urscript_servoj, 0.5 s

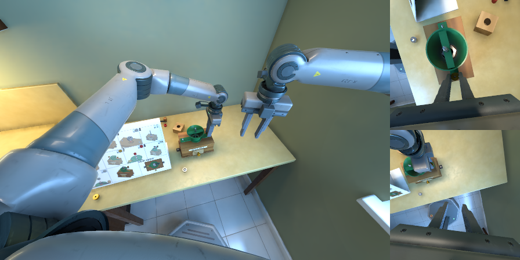R joints 102 37 -92 123 -79 89 -94, 488 -141 321, 0 0 -100, 0 -100 0, 44. L joints 90 9 -111 79 -85 75 -3, 639 20 116, -4 9 -100, 95 32 -1, 23. Torso joints 806. Base. Camera 134 12 708, 65 11 -75, 17 -99 0
servoj([1.7868, 0.6522, -1.5987, 2.1468, -1.3796, 1.5610, -1.6483]) # right
rq_move(167) # right
servoj([1.5790, 0.1643, -1.9406, 1.3782, -1.4918, 1.3075, -0.0500]) # left
rq_move(208) # left
set_torso([0.806])
set_base([0.000, 0.000, 0.0000])

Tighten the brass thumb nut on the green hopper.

servoj([1.7811, 0.6526, -1.6019, 2.1484, -1.3867, 1.5579, -1.6478]) # right
servoj([1.5592, 0.1713, -1.9174, 1.3764, -1.5122, 1.3182, -1.2982]) # left
rq_move(254) # left
set_torso([0.810])
set_base([0.000, 0.000, 0.0001])
